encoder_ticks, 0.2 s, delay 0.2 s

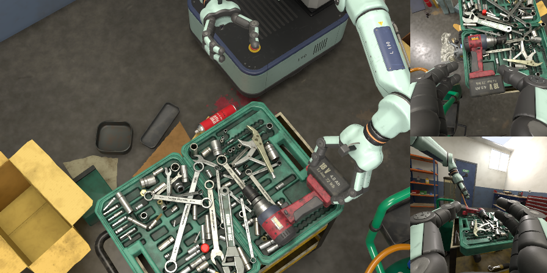R joints -16 74 37 102 125 59 -137, 488 438 932, 26 95 18, 96 -28 6, 75, tips 0 -49 176, 15 48 178, -15 47 178. L joints 57 45 -14 27 4 96 -10, 521 866 907, 54 -6 -84, -7 -100 3, 84, tips 0 54 176, 15 -53 178, -15 -53 178. Torso joints 344. Camera 1031 1158 2329, -21 -36 -91, -82 57 -3
1861,2890,2470,3206,3469,2723,488,75,0,-49,176,15,48,178,-15,47,178,2697,2560,1891,2358,2090,3143,1930,84,0,54,176,15,-53,178,-15,-53,178,344

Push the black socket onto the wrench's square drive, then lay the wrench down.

1861,2890,2470,3206,3470,2723,488,75,0,-49,176,15,48,178,-15,48,178,2702,2557,1888,2340,2080,3171,1922,85,0,53,176,15,-53,178,-15,-53,178,344
